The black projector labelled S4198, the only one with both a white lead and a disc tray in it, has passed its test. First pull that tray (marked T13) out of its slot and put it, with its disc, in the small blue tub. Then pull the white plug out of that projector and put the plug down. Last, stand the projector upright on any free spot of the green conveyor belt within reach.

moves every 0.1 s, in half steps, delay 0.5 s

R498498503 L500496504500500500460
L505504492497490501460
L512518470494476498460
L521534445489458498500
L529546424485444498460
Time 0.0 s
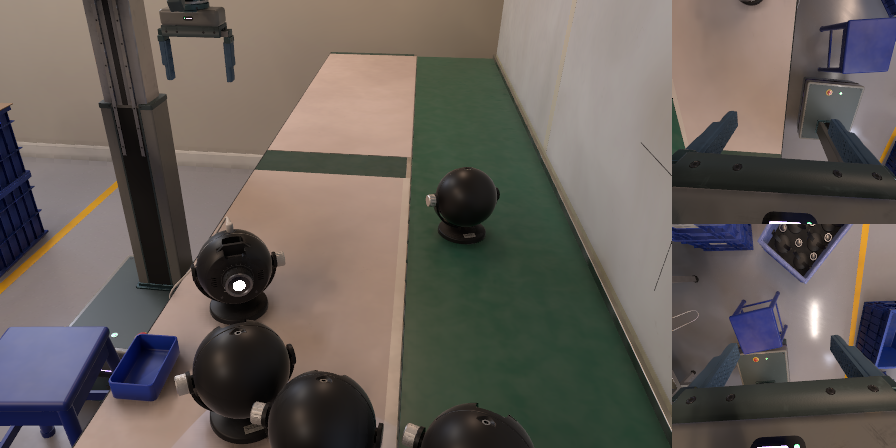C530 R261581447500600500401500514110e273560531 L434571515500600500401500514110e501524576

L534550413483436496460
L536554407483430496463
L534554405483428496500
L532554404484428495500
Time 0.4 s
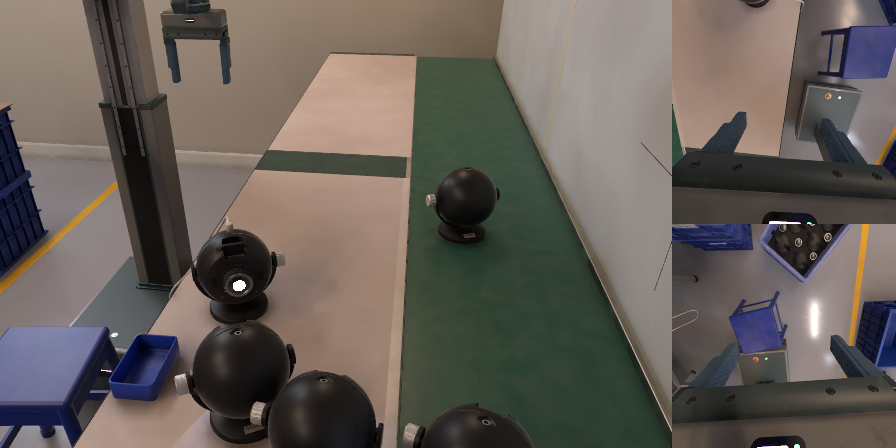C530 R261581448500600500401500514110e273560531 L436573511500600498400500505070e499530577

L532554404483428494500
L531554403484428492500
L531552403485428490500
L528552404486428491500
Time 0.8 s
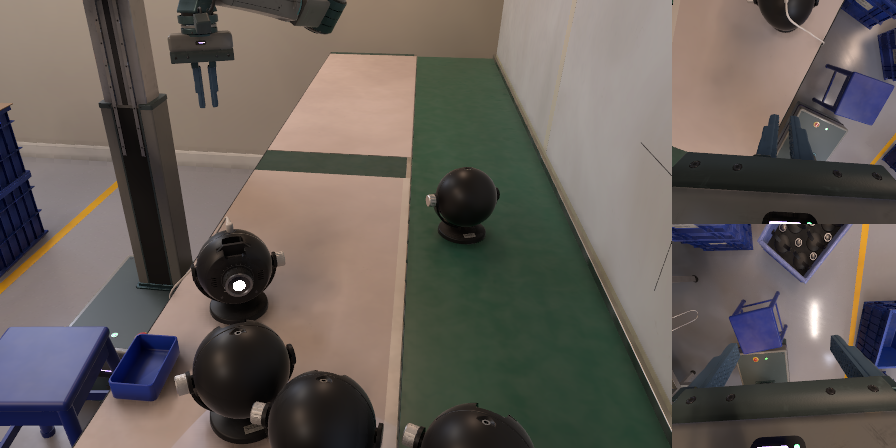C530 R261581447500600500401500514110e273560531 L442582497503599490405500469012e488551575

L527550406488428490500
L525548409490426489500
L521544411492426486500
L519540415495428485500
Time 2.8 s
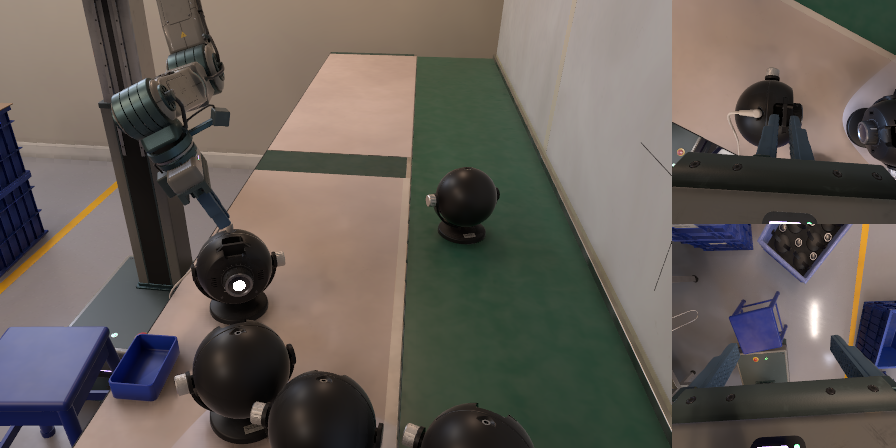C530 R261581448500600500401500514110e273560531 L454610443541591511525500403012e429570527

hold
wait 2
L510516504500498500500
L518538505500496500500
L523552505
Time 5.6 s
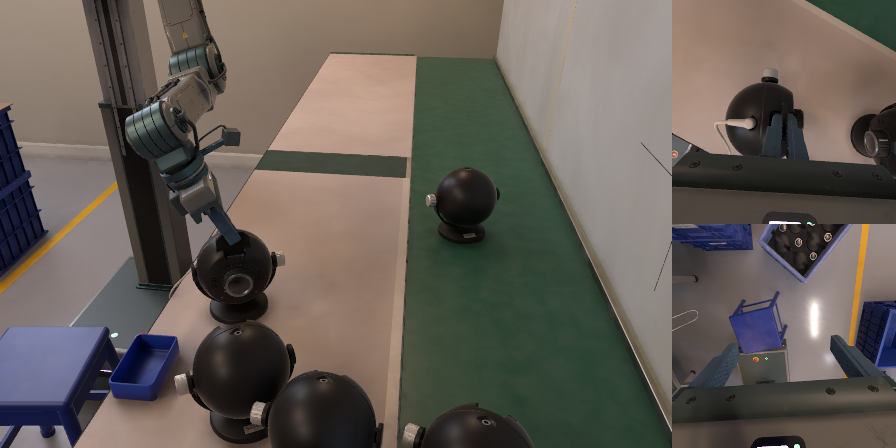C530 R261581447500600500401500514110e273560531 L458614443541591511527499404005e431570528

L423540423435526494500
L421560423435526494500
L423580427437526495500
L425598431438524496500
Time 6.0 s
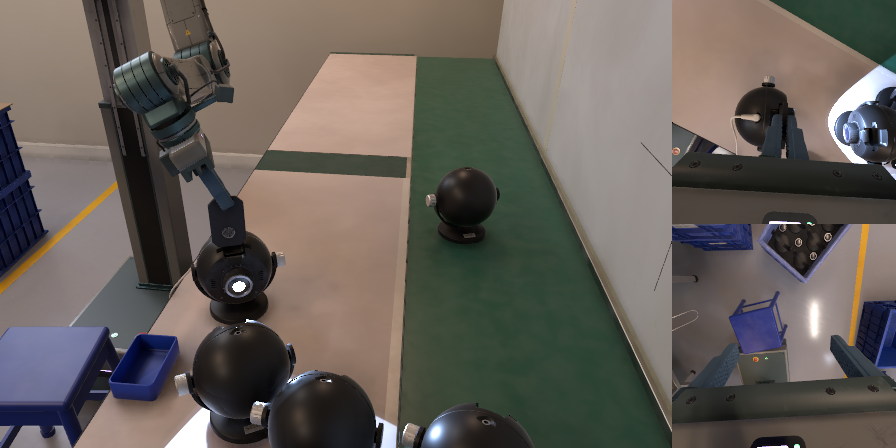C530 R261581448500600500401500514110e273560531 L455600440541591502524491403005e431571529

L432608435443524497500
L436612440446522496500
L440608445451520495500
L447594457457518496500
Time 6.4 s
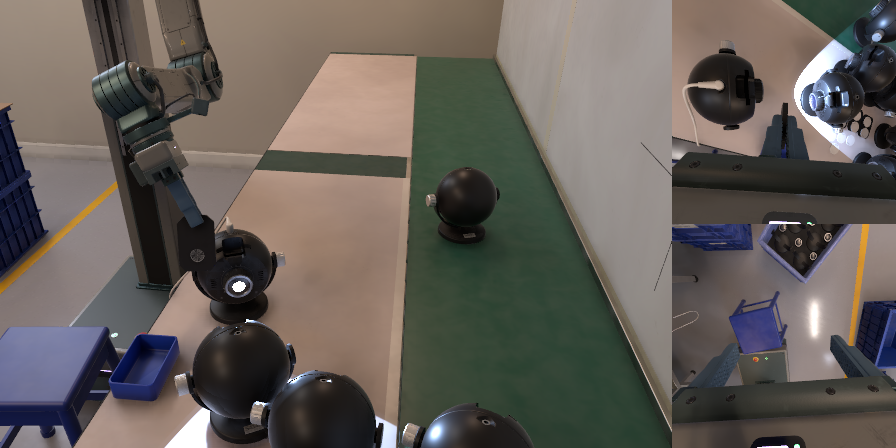C530 R261581448500600500401500514110e273560531 L444607428542584467511459409005e424579536

L455576467466516497500
L469548482
hold
R501496503 L493508500
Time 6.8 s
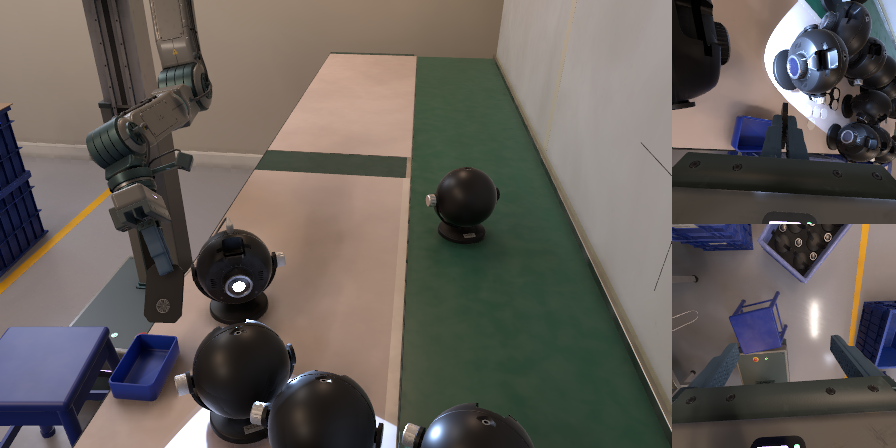C530 R261581448500600500401500514110e273560531 L434623417538569439500434425005e416584542

hold
hold
hold
L499514502496500500500
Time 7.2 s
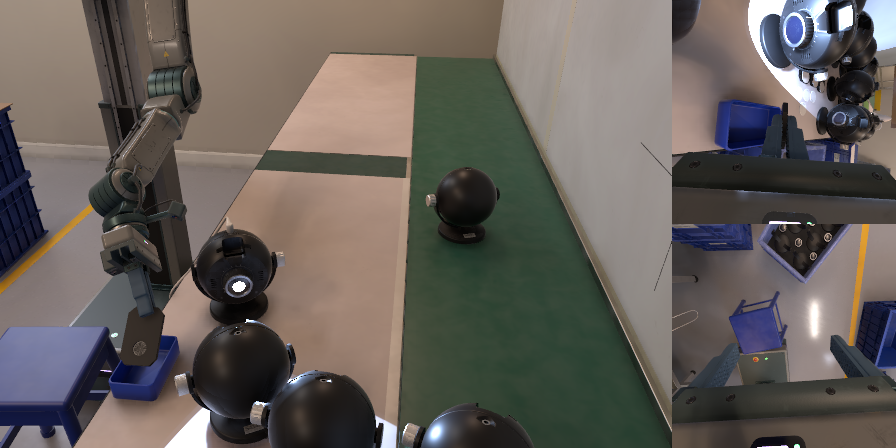C530 R261581447500600500401500514110e273560531 L427635412534556425493422438005e412584542

L497532501493500500500
L497544501492500502500
L497542501492500502500
L498536499
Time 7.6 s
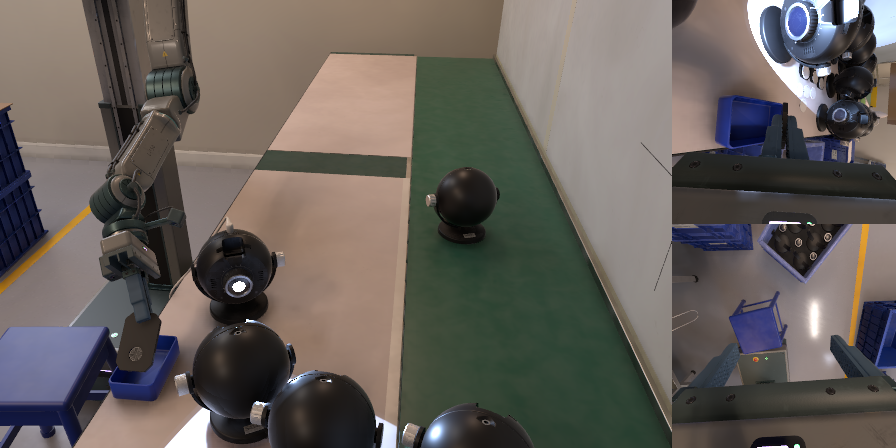C530 R261581448500600500401500514110e273560531 L427636412534556424493421439005e412584542

L498532499494500501500
L499522502
hold
hold
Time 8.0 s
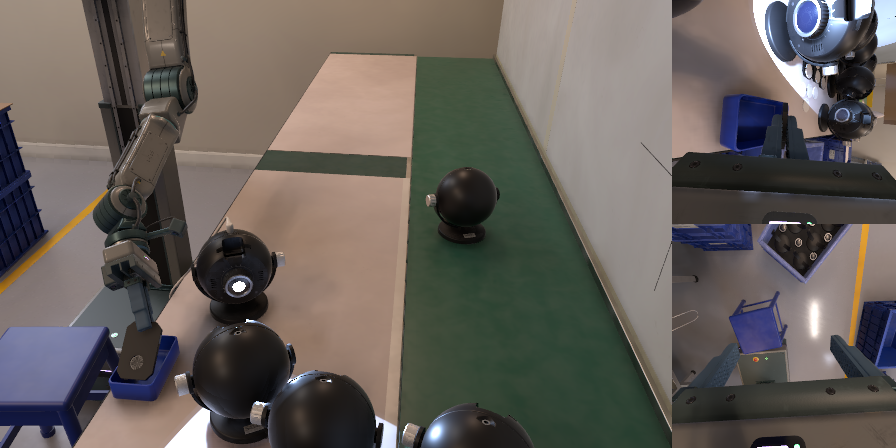C530 R261581447500600500401500514110e273560531 L426642411534553422493419442005e411583540

hold
hold
hold
hold
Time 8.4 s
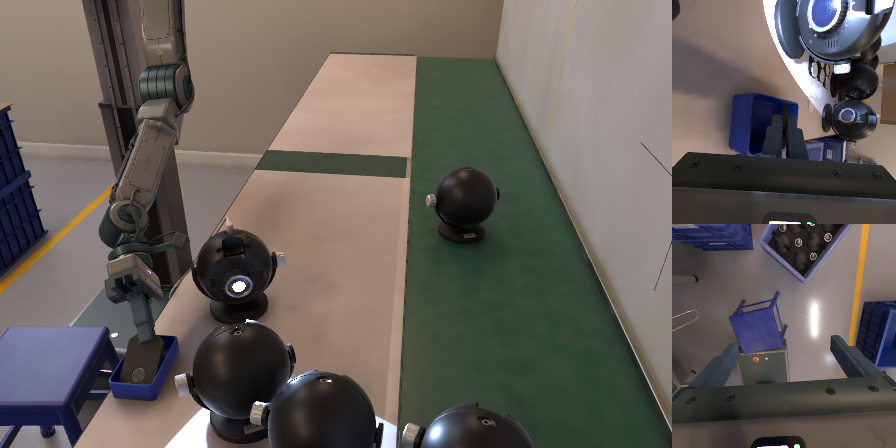C530 R261581447500600500401500514110e273560531 L426647411534552421494418443005e410582538

L501494503
hold
hold
hold
L501494503500500500513
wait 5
L496490510
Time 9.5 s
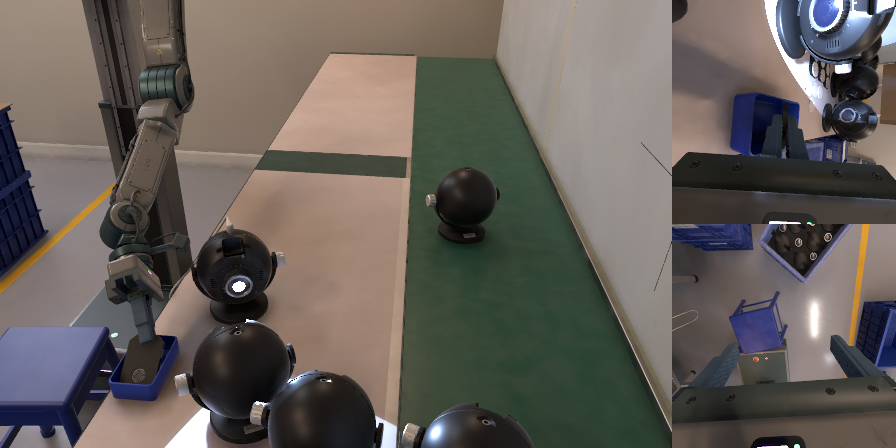C530 R261581447500600500401500514110e273560531 L426646411533552421494418443005e410582538

L492480523
L490466534508500495500
L495452537518502490500
L505434534532504483500
L513418532547506478500
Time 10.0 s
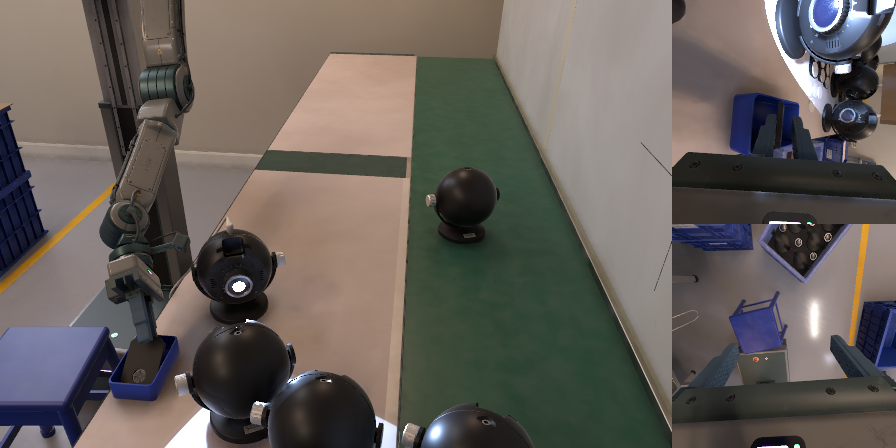C530 R261581447500600500401500514110e273560531 L426646411533552421494418443018e410582539

L518406531560508472500
L520396532569510470500
L524398537569514470500
L528406542565522475500
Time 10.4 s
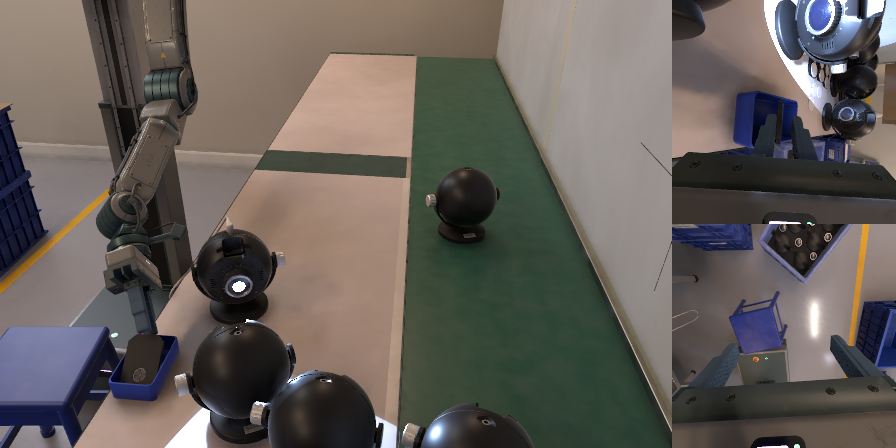C530 R261581447500600500401500514110e273560531 L426641415535555424491421439018e411586545

L535424549560534484500
L542446553554548494500
L548464559547558504500
L550476563546562510500
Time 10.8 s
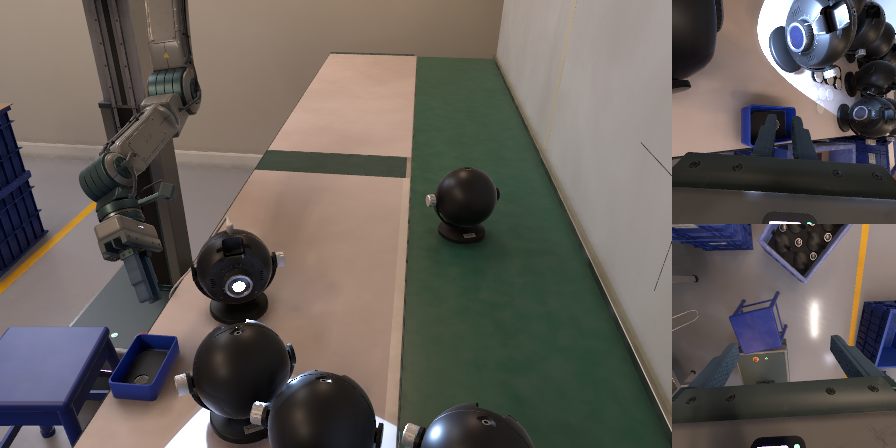C530 R261581447500600500401500514110e273560531 L428627420541570442478446419018e413584542

L552480564544564513500
L552480567544566513500
L552482567544566513500
L551480568544566513500
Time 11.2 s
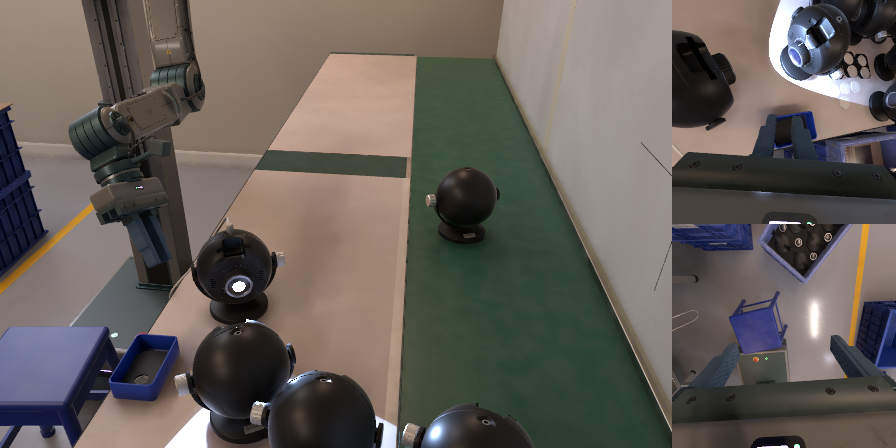C530 R261581447500600500401500514110e273560531 L434616427538583459458475412018e421582541

L551480568544564513500
L551480568542562512500
L549480562537556512500
L541482552531548510500
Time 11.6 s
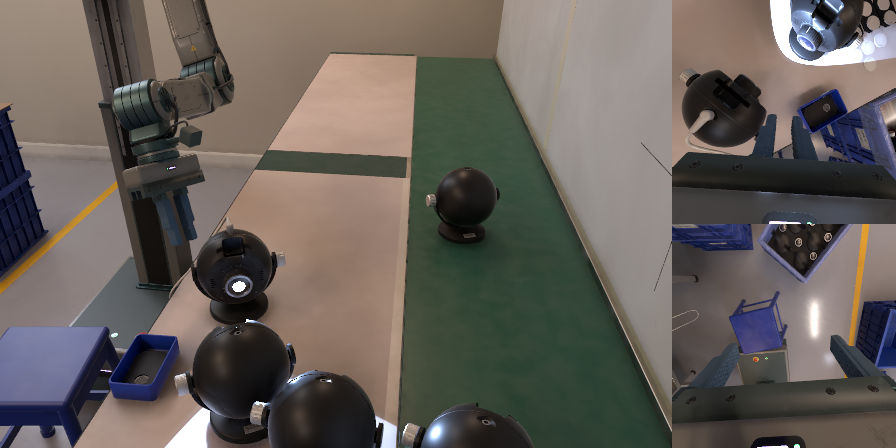C530 R261581448500600500401500514110e273560531 L441613437520593469431491428018e437579543

L530486538523534508500
L516490524514520504500
hold
hold
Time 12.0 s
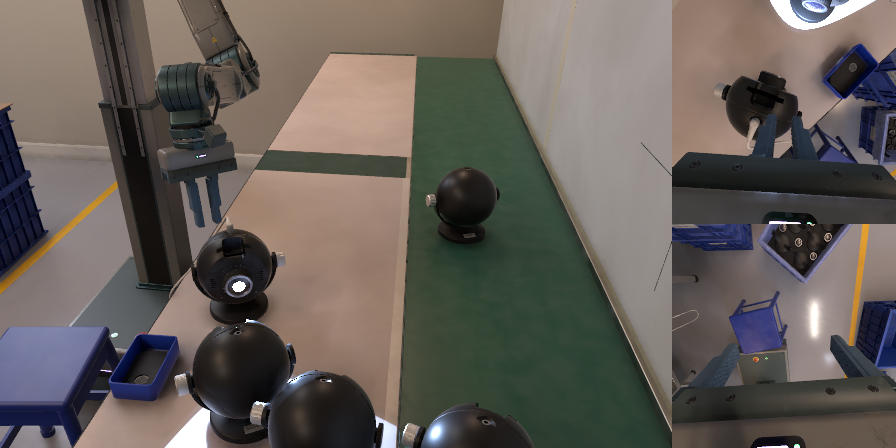C530 R261581447500600500401500514110e273560531 L449611447505599487411499455018e449573543

hold
hold
hold
hold
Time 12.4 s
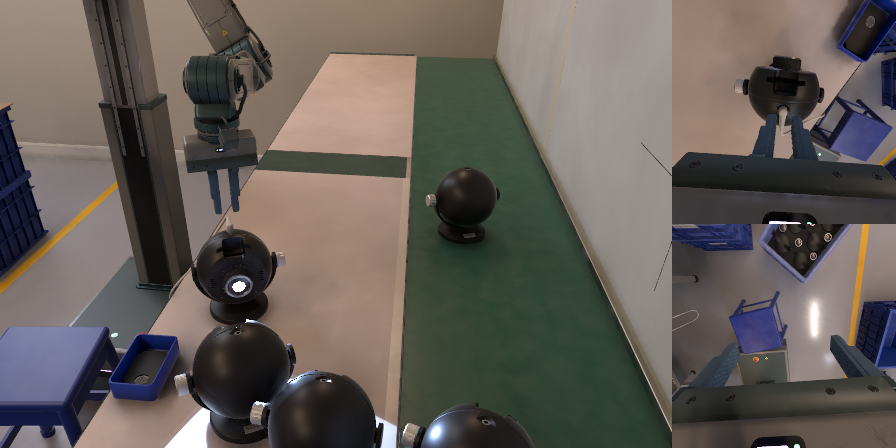C530 R262581447500600500401500514110e273560531 L454609453500600499404500473018e452571543

L499498502
hold
hold
L498498503
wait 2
L497518501
L496540500502502501500
L496554500
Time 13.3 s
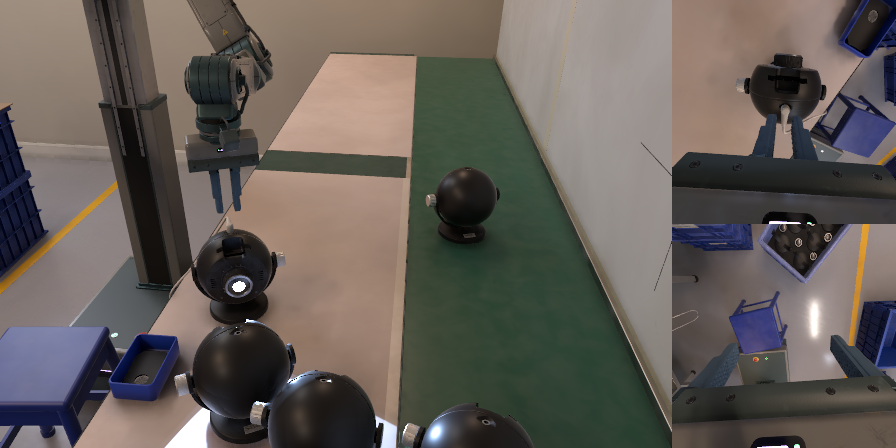C530 R261581447500600500401500514110e273560531 L454610453500600500404500473018e452571543

L496552500
L497534501
L498518503
hold
hold
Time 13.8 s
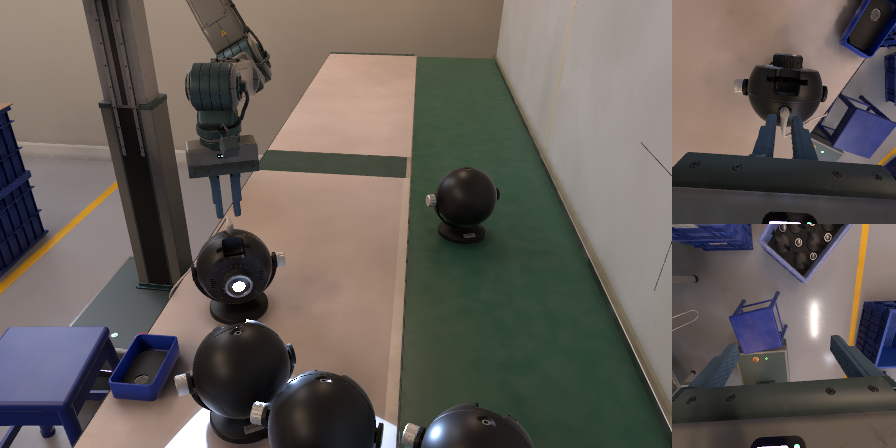C530 R261581448500600500401500514110e273560531 L454615453499600500404500474018e451572543

hold
hold
L499496502501500498482
hold
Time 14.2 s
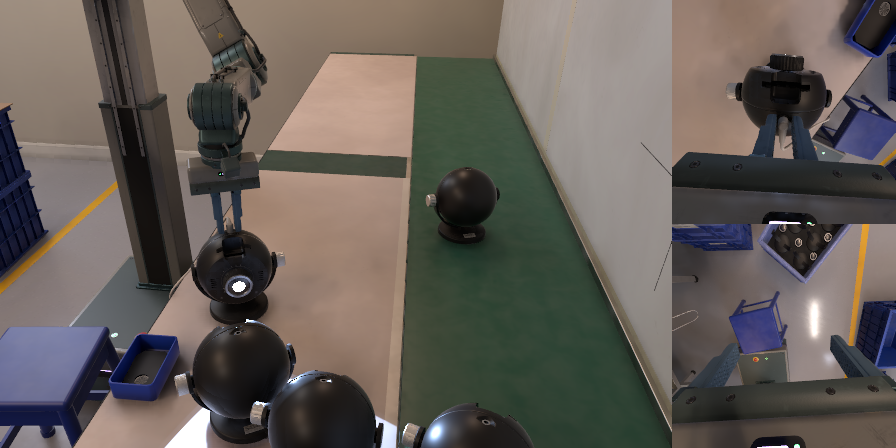C530 R261581447500600500401500514110e273560531 L454619453499600501403500474018e449573543

hold
hold
hold
hold
L496494502499526502500
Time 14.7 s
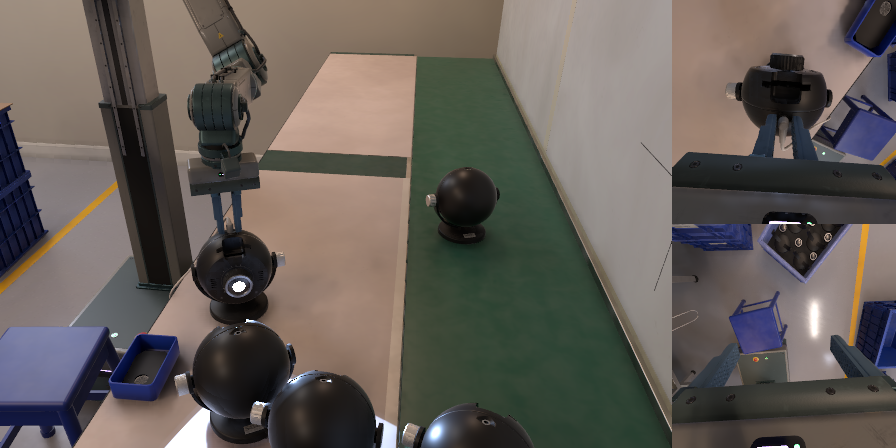C530 R261581447500600500401500514110e273560531 L454619453500600501403500474018e449573543

L496492502499572502500
L499492502499616502500
L499490502497644501500
L499492502497630501500
L498492503498588499500
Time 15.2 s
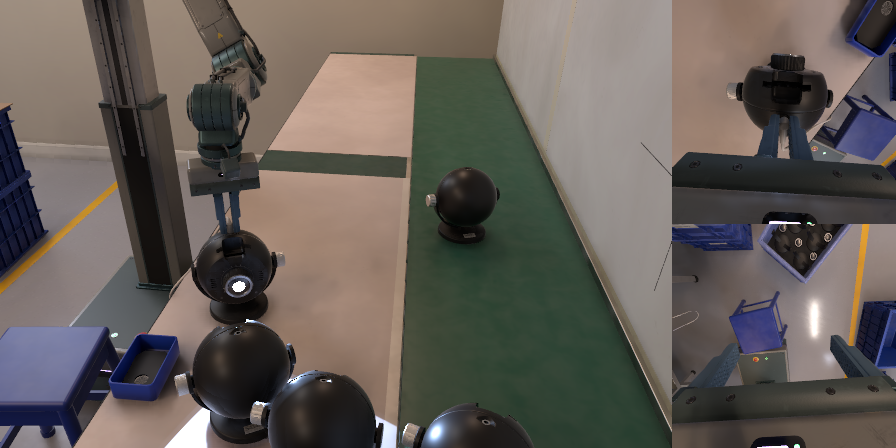C530 R261581447500600500401500514110e273560531 L454619453500600501403500474011e449573543

L498492503500520500500
L498492503501448498500
L498492503501394498500
L498492503501364498500
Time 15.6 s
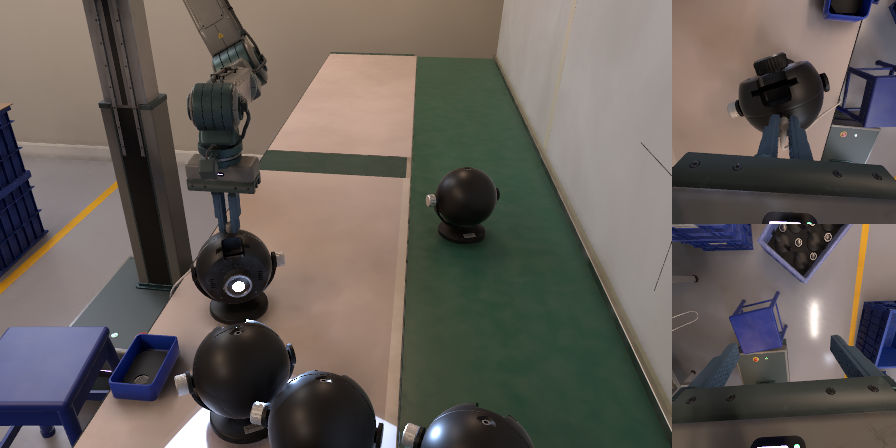C530 R262581447500600500401500514110e273560531 L454619453499600501405499532011e450573543

L498492503500352500500
L498492503500350500500
L499492502500350500500
L498492503501350498500
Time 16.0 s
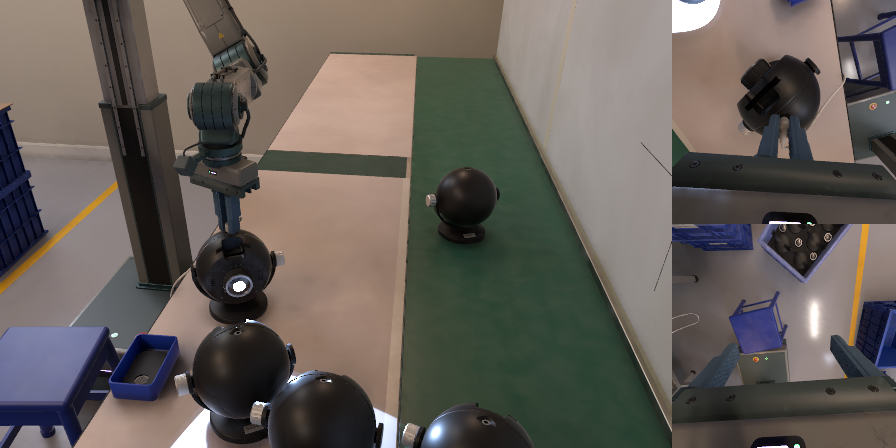C530 R261581447500600500401500514110e273560531 L454619453500600501409499541011e449573543

L498492503501348498500
L498492503501348498500
L498492503501348498500
L500492504500350500500
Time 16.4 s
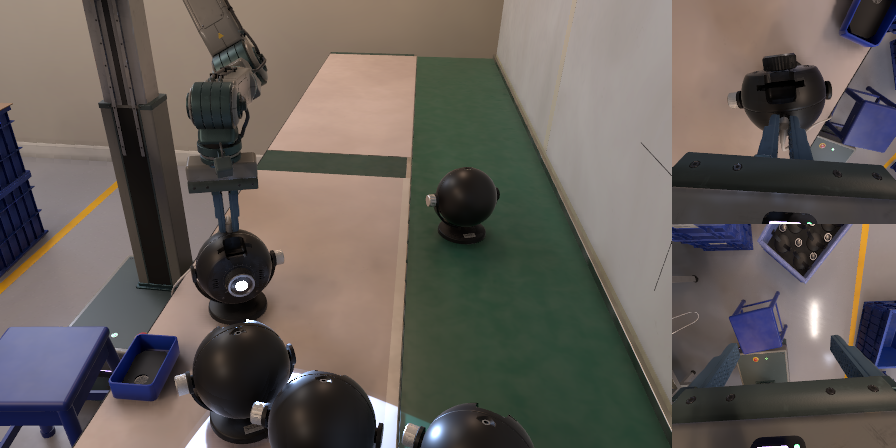C530 R261581447500600500401500514110e273560531 L454619453500600501406500465011e449572543

L500494504500374500500
L501496503500418500500
hold
hold
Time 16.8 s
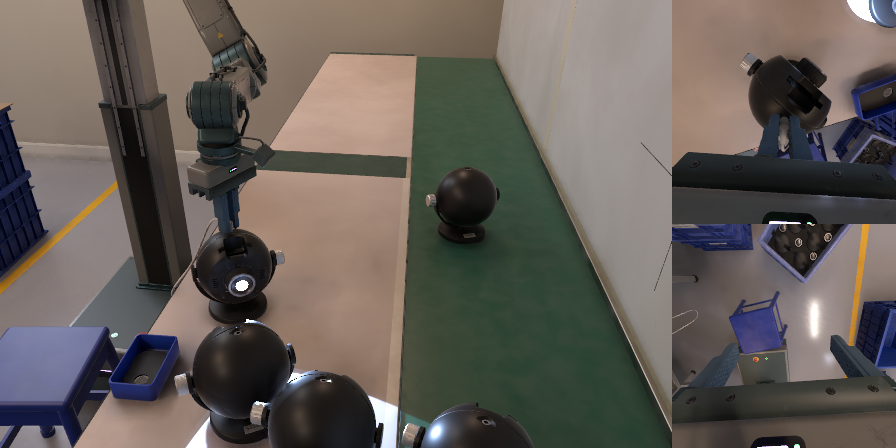C530 R261581447500600500401500514110e273560531 L454618453500600501462501407011e449572542

hold
L500498504501498498500
hold
hold
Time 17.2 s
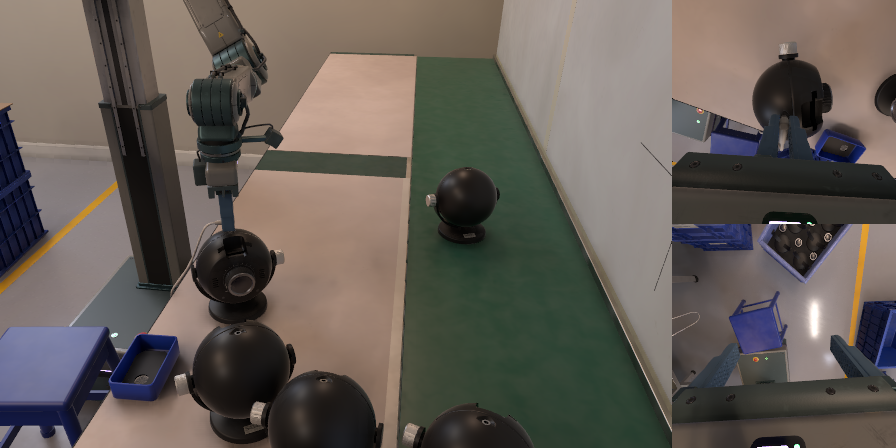C530 R261581448500600500401500514110e273560531 L454618453499600501524501403011e450572542

L501498503500500500500
hold
hold
hold
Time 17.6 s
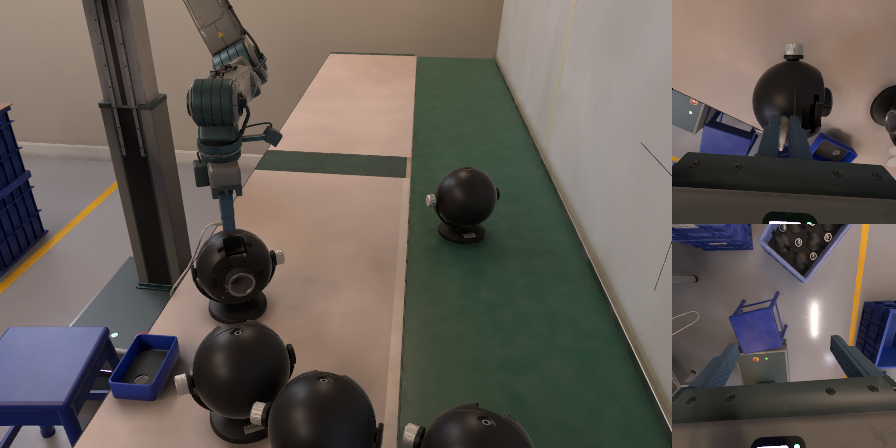C530 R261581447500600500401500514110e273560531 L454618453499600501528501404011e450572542

hold
hold
hold
hold
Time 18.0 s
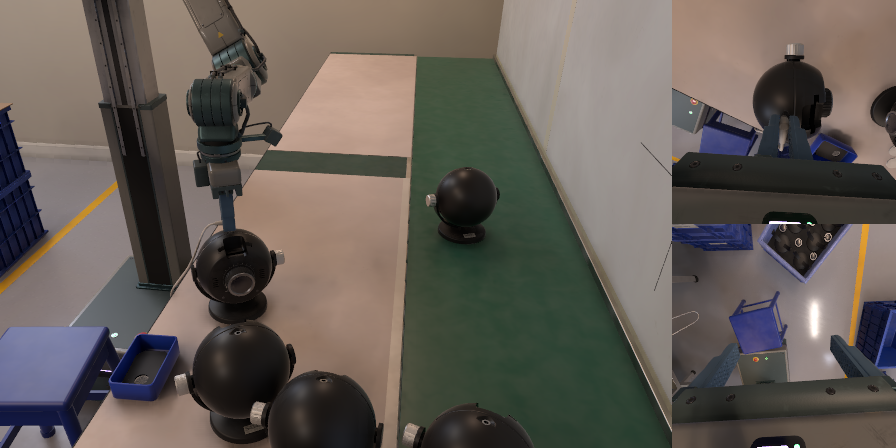C530 R261581447500600500401500514110e273560531 L454618453499600501528501404011e450572542

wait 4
L506478509
L517464518
L542476538
L565504558
L584532573
L594546579
L598552581
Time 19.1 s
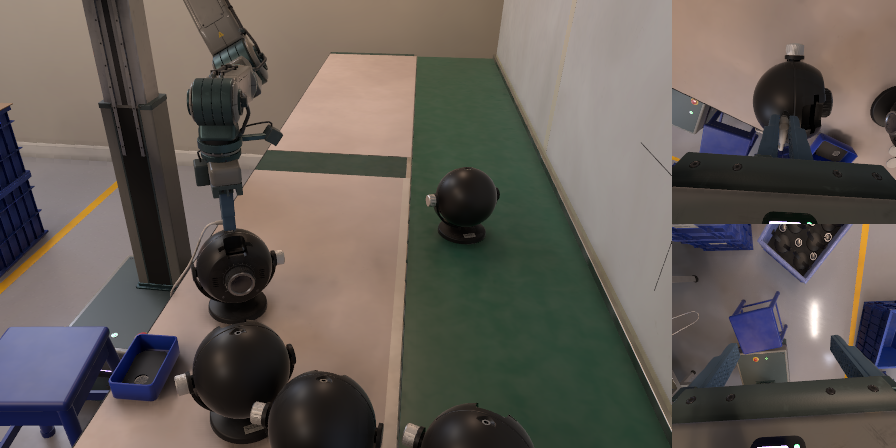C530 R261581447500600500401500514110e273560531 L455616453499600501528501404011e451572543

L597554583
L597554583
L597554583
L597552583
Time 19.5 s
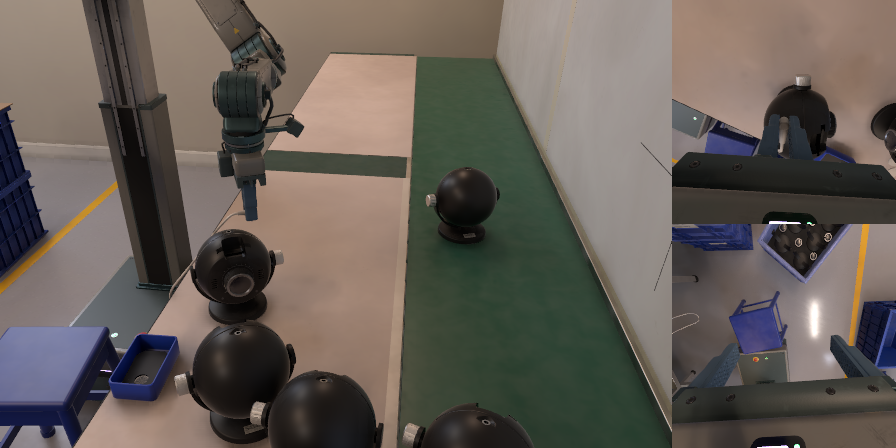C530 R261581448500600500401500514110e273560531 L466619463499600501528501404011e462570553

L597552583
L593550581
L589548576
L575540564
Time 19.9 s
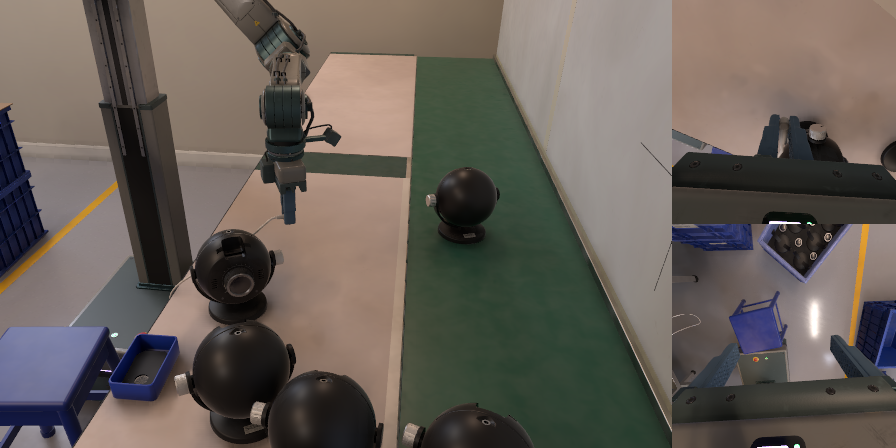C530 R261581447500600500401500514110e273560531 L482628475499600501528502404011e473565565

L559530552
L538518534
L519506519
hold
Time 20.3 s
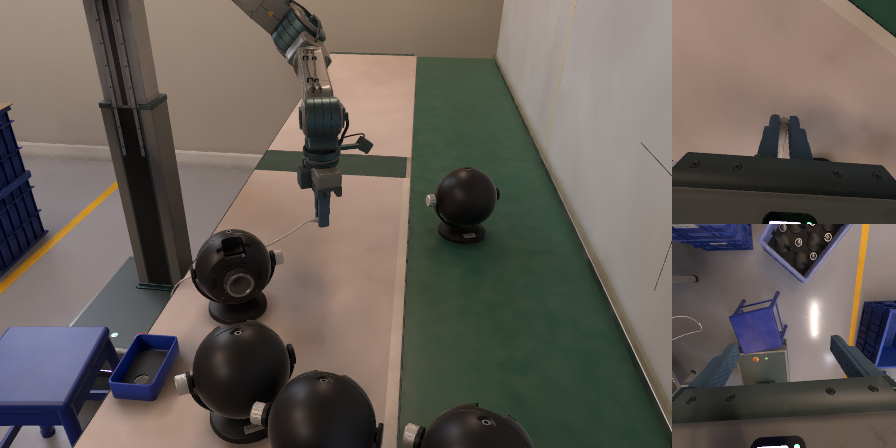C530 R262581448500600500401500514110e273560531 L497637488499600501528502404011e481560574

hold
hold
hold
R498498503 L499498502
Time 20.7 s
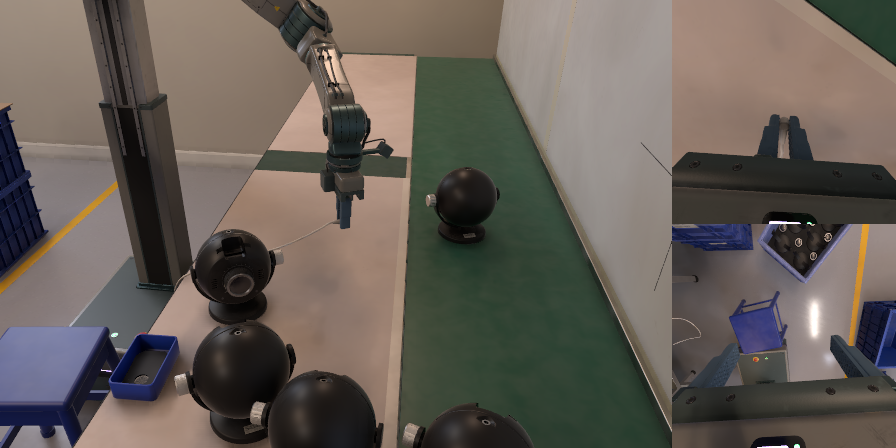C530 R262581447500600500401500514110e273560531 L505641494499600501528501404011e483558577

R498508503e501508498 L499508502e498514496
R498526503e501524498 L498524503e498530496
R498546503e501542498 L498544503e495548497
R499560502e500552500 L498558503e493560496
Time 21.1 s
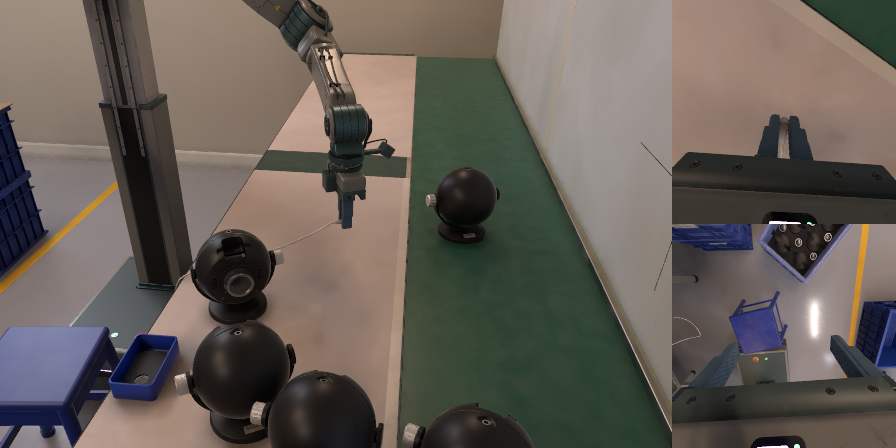C530 R261581447500600500401500514110e273560531 L505641494499600501528501404011e484558577

R499564502e500556500 L499564502e491566492
R499560502e501556498 L499558502e494564494
R498546503e500552496 L499544502e501554498
R498526503e500536496 L499524502e504536500
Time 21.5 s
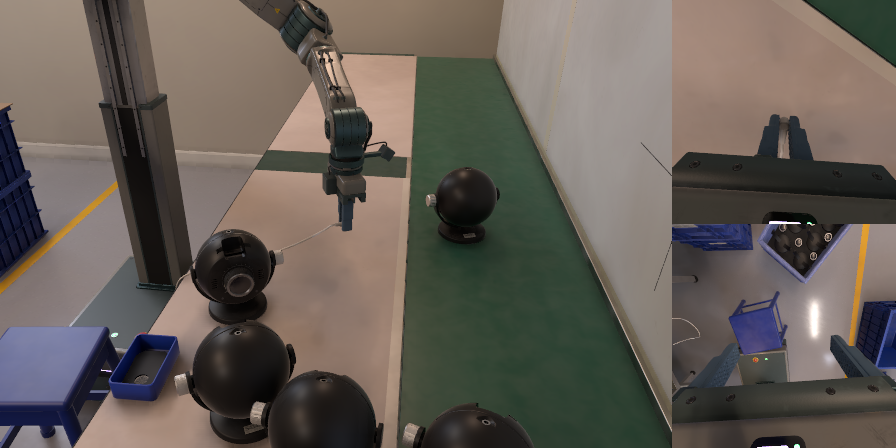C530 R261584448500600500401500514110e273563531 L505645495499600501528501404011e483561577

hold
hold
hold
hold
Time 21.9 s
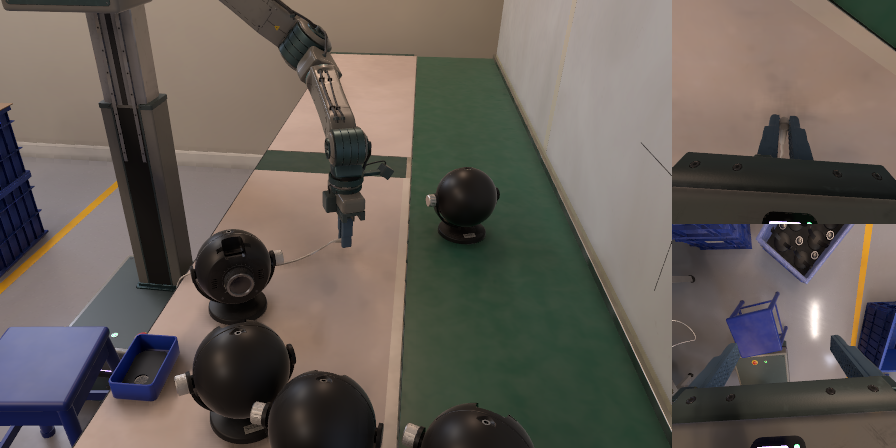C530 R261595447500600500401500514110e273572531 L505655494499600501528502404011e483570577

hold
hold
hold
L499496502500500500540
